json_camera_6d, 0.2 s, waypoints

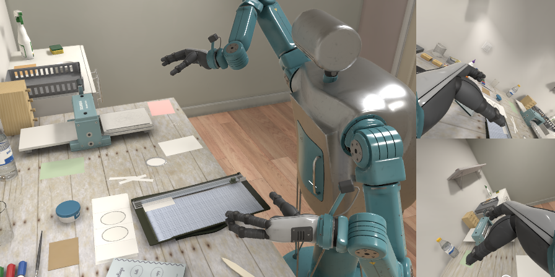R -127 -235 1298, -90 43 -10, -32 -48 82, 96, tips 15 -12 123, 21 106 124, 4 106 125. L 93 141 824, -58 -29 76, 81 -29 50, 96, tips 15 12 123, 21 -106 124, 4 -106 125. Camera 800, -1 -86 -50
{"right": {"position": [-0.127, -0.235, 1.298], "rotation": [-0.306, -0.765, -0.567, -0.324, -0.477, 0.817], "gripper": 0.096, "thumb": [0.015, -0.012, 0.123], "index": [0.021, 0.106, 0.124], "middle": [0.004, 0.106, 0.125]}, "left": {"position": [0.093, 0.141, 0.824], "rotation": [-0.080, -0.911, -0.404, 0.812, -0.294, 0.503], "gripper": 0.096, "thumb": [0.015, 0.012, 0.123], "index": [0.021, -0.106, 0.124], "middle": [0.004, -0.106, 0.125]}}

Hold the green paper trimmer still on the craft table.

{"right": {"position": [-0.127, -0.235, 1.298], "rotation": [-0.306, -0.765, -0.567, -0.324, -0.477, 0.817], "gripper": 0.096, "thumb": [0.015, -0.012, 0.123], "index": [0.021, 0.106, 0.124], "middle": [0.004, 0.104, 0.125]}, "left": {"position": [0.093, 0.141, 0.824], "rotation": [-0.080, -0.911, -0.404, 0.812, -0.294, 0.503], "gripper": 0.096, "thumb": [0.015, 0.012, 0.123], "index": [0.021, -0.106, 0.124], "middle": [0.004, -0.106, 0.125]}}
